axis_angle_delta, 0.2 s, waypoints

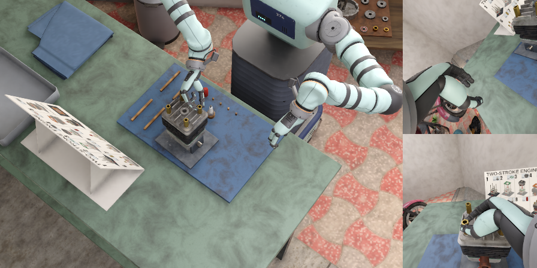R 576 30 241, 25 73 -64, 95 -33 0, 1, tips 12 30 104, 13 50 105, 6 37 56. L 538 306 286, 0 1 -100, -99 17 0, 34, tips 13 -16 104, 17 -63 105, 4 -63 105. Base. Camera 1277 623 1719, -37 -31 -87, -62 79 -2

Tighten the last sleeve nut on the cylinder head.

right position: -0.1 0.1 0.0; rotation: 0.00 0.00 -1.00 21.7; gripper: 0.0; thumb: 0.4 2.9 -1.5; index: 0.6 -2.7 -1.4; middle: 0.0 0.0 -0.3
left position: 0.0 0.1 0.0; rotation: -0.30 -0.25 -0.92 0.7; gripper: 3.4; thumb: 0.0 0.0 0.0; index: 0.0 0.0 0.0; middle: 0.0 0.1 0.0
base: 0.0 0.0 0.0
